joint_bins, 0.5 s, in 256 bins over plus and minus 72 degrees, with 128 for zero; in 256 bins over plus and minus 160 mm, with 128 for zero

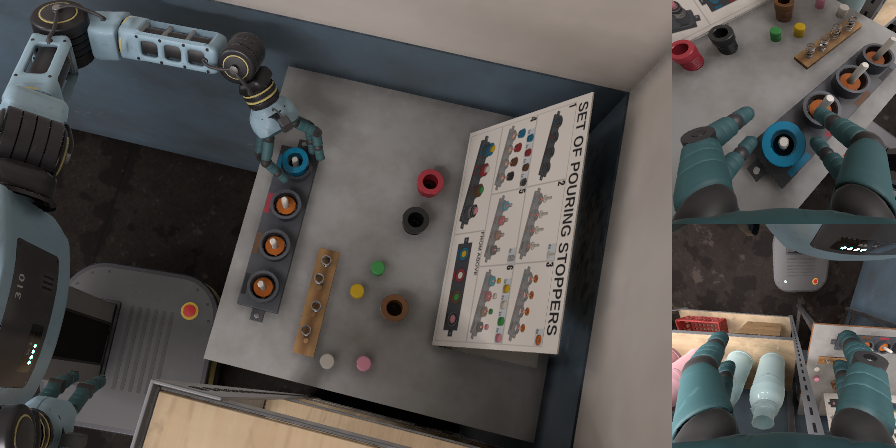R joints 106 42 -54 132 -46 113 -167, 234 -133 348, 0 0 -100, 0 100 0, 112, tips 19 -66 131, 19 66 131, -19 66 131, -19 -66 131. L joints -34 57 30 112 -83 61 -142, 426 368 71, 48 -52 -71, -74 -68 0, 61, tips 19 38 131, 19 -39 131, -19 -39 131, -19 38 131. Torso joints 686. Base. Camera 573 -37 1295, -5 24 -97, 99 16 -1

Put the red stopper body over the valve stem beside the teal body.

128 128 128 128 128 128 128 255 128 128 128 128 128 128 128 128 128 128 128 128 137 125 132 133 119 139 145 140 128 128 128 128 128 128 128 128 128 128 128 128 128 128 128 128
